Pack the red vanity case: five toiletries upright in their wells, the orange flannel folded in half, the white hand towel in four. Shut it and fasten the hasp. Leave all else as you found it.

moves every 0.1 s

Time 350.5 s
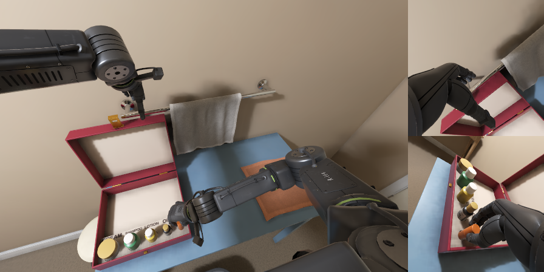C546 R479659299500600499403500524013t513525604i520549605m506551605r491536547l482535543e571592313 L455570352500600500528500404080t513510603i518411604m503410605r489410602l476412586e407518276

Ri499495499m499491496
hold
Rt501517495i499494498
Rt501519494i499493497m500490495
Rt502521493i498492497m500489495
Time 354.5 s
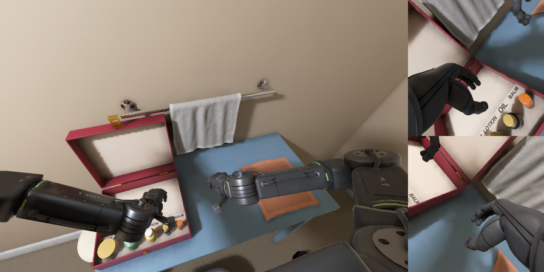C546 R511643321499600500449500586034t513516604i520562605m505563605r491534555l482533550e598581303 L464643308500600500501500400034t513484605i520437605m505437605r491466556l482467550e399559280

R500499499
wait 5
L500499498
hold
hold
hold
B500499500
B499494500
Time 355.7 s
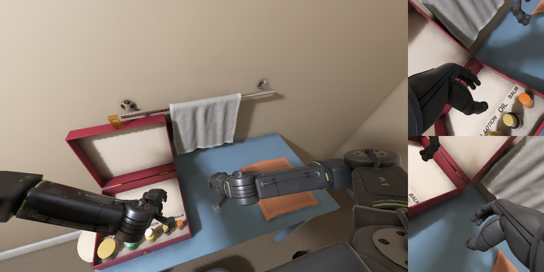C546 R512643321500600500449500586034t513516604i520562605m505563605r491534555l482533550e598581303 L464643308501600500501500400034t513484605i520437605m505437605r491466556l482467550e400559280

B497486500
B495476499
L503499499500500501500 B493467499
B491459499
B490452499
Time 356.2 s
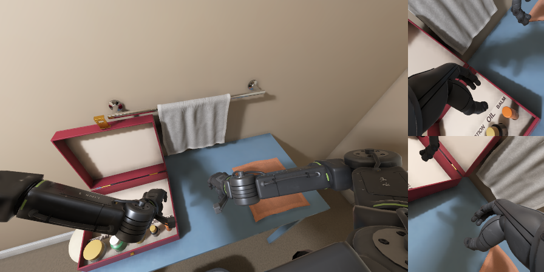C546 R512643321500600500449500586034t513516604i520562605m505563605r491534555l482533550e599581303 L464643307500600500501500400034t513484605i520437605m505437605r491466556l482467550e400559280

B489446499
B488440498
B486436498
B486434498
B486433499
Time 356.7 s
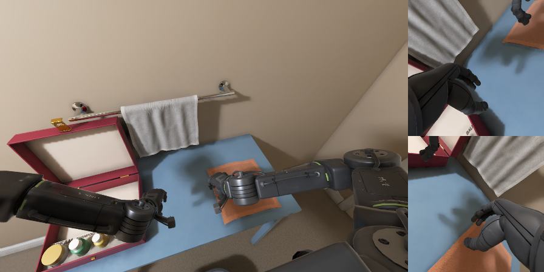C546 R512643321500600500449500586034t513516604i520562605m505563605r491534555l482533550e598581303 L464643307500600500501500400034t513484605i520437605m505437605r491466556l482467550e400559280

B486432498
B486433498
B487436498
B487440499
B488445499
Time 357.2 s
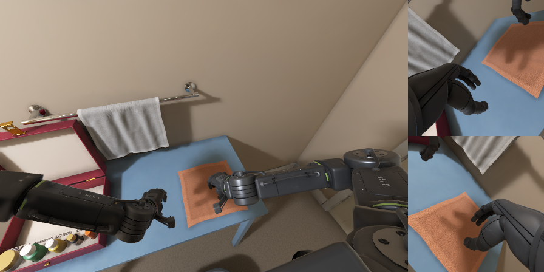C546 R511643321499600500449500586034t513516604i520562605m505563605r491534555l482533550e597581303 L464643307500600500501500400034t513484605i520437605m505437605r491466556l482467550e399559280

B490451499
B492458499
B493465499
B494474499
B496483500
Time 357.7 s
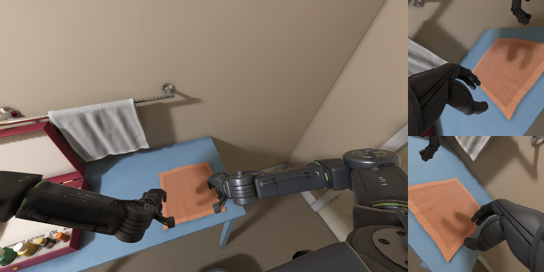C546 R511643321499600500449500586034t513516604i520562605m505563605r491534555l482533550e596581303 L463643307500600500501500400034t513484605i520437605m505437605r491466556l482467550e398559280

hold
hold
hold
hold
hold
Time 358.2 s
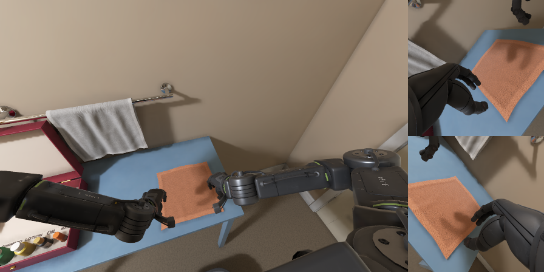C546 R512643321500600500449500586034t513516604i520562605m505563605r491534555l482533550e598581303 L464643307500600500501500400034t513484605i520437605m505437605r491466556l482467550e400559280

hold
hold
hold
hold
R500509499 L499509498
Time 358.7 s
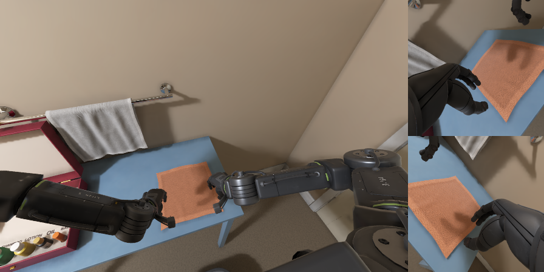C546 R512643321500600500449500586034t513516604i520562605m505563605r491534555l482533550e598581303 L464643307500600500501500400034t513484605i520437605m505437605r491466556l482467550e400559280

R501520499 L499520498
R501534498500499500500 L499534497e501533494
R501544498 L499545497500499500500e499547487
R502551499 L498551496e500553482
R502552499501499500500 L497553496e501551480
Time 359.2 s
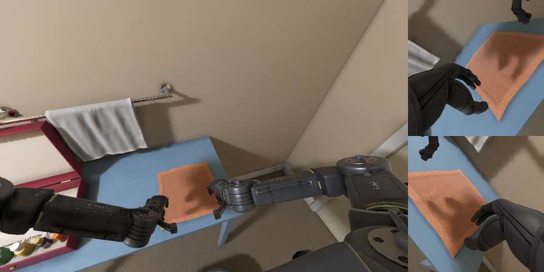C546 R512655321500600499449500586034t513516604i520562605m505563605r491534555l482533550e596587301 L464654307500600500501500400034t513484605i520437605m505437605r491466556l482467550e400573277

R502548498 L497548496501499500500e503544481
R501541498 L498542497e506535486
R501531498 L499532498e507525491
R500523499 L500523498
L500513499
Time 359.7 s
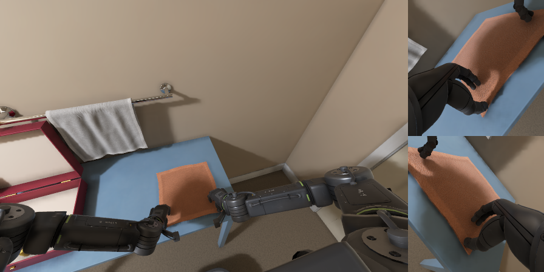C546 R512674321500600500448500585034t513516604i520562605m505563605r491534555l482533550e592594299 L463674306500600500502500400034t513484605i520437605m505437605r491466556l482467550e402587272

R500506499 L500506499
hold
hold
Rt500502500i500497500m500498501 Lt500497500i500503500m500503500
R500501499t500504500i500495500m500496501 Lt500495500i500505500m500505500
L500501499
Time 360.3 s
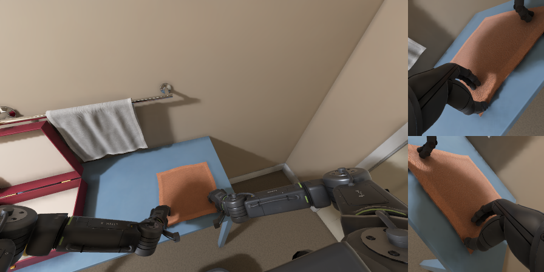C546 R512675321499600501448499586031t513517604i520561605m505561605r491534555l482533550e591595299 L463675307500600501502501400031t512483605i520439605m505439605r491466556l482467550e402588272

Rt500504500i500495500m500495500 Lt500495500i500505500m500504500
Rt500504500i500494500m500495500 Lt500495500i500505500m500504500
Rt500504500i500494500m500495500 Lt500495500i500505500m500504500
Rt500504500i500494500m500495500 Lt500495500i500506500m500504500
Rt500504500i500493499m500495500 Lt500495500i500506500m500504500
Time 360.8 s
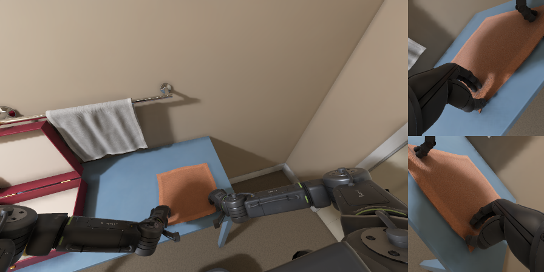C546 R512675321499600501448499585021t513521604i520554606m505555605r491534555l482533550e591595299 L463675307500600501502501400020t512478605i520445606m505444605r491466556l482467550e402588272

Rt500504500i500493499m500495500 Lt500494500i500506500m500504501
Rt500504500i500494500m500495500 Lt501494499i500507499m500505500
Rt500505500i500495500m500495500 Lt501493500i500507500m500505500
Rt500505500i500494500m500495500 Li500507500m500506500
Rt500505500i499493499m500495500 Lt500494500i499507499m500505500
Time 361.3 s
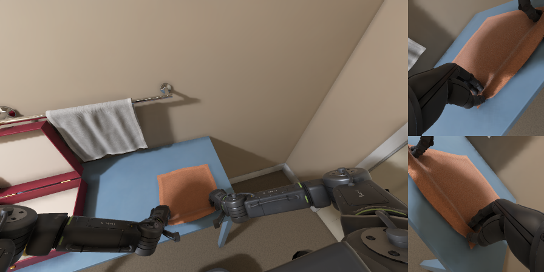C546 R512675321499600500448499585007t513527605i521546606m506547605r491534555l482533550e591595299 L463674307500600501502501400007t512472605i521453607m506451606r491466556l482467550e402587272

R501501499t500506500i499493499m500495500 Lt500492499i499504499m500506500
Rt500507500i499493498m500495500 Lt500490499i499502499m500506499
Rt500508499m499494500 Lt500495499m500507499
Rt500505499i499497499 L499502499t501489497i499507498m499505498
Rt501514496i497493498m499494497 Lt502481493i497511496m498509495r500500498l500500498
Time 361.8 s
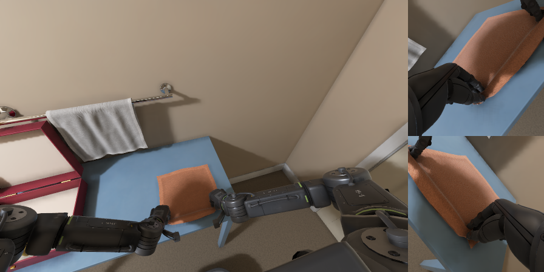C546 R512674321499600500448499585002t513528606i521542606m505543607r491534555l482533550e591595299 L463674307500600501502501400001t512469606i521455606m506455606r491466556l482467550e402587272

Rt502522492i496489496m499490494r500500498l501500498 L499502498t503473489i496515494m498512493
Rt503528489i495487494m499488493 L499501498t503473488r500500497l501500498
R501501500500500499500r500500498 Ll501500498
Rr500500498l501500498 L499502499r500500498
Rr500500498 Lt502475489r500500498l500500498
Rr500500498l500500498 Li494512495r500500498l500500498
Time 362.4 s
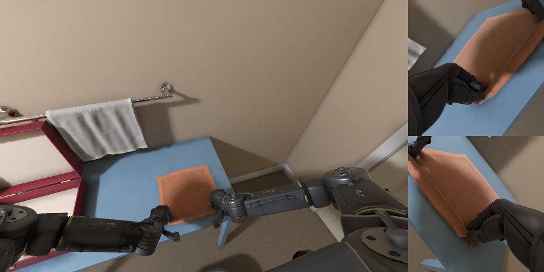C546 R512674321500600500448500585000t513529606i522539604m503540605r491534552l483533546e591595299 L463674307500600501502501400000t513467605i523457606m503456605r492467551l482467546e402587272

Rr500500498l500500498 Lr500500498
Rr500500498 Lr500500498l500500498
Rr500501498l500501498 Lr500499498l500499498
Rr500501498
Rr500501498 Lr500499499
R501496500l500501499 L498496500r500499499l500499499
R500485502r500501499 L498486501
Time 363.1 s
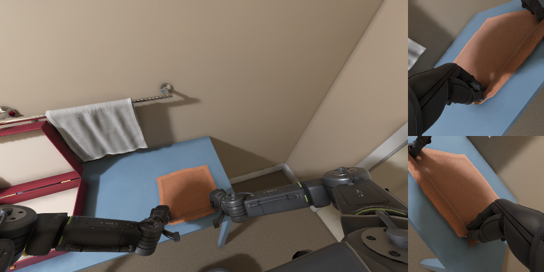C546 R512674321500600500448500585000t513529606i522539604m503540605r492535548l482535543e591595299 L463674307500600500502500400000t512466605i522456606m503456605r492465548l482465543e402587272

R499471507500499500500 L496471506499500501500r500499499
R497456513 L495457513e488470507
R495446519 L493447519r499499499e487461509
R494441524 L492441524e487456509
R493439527 L490439526e487453507
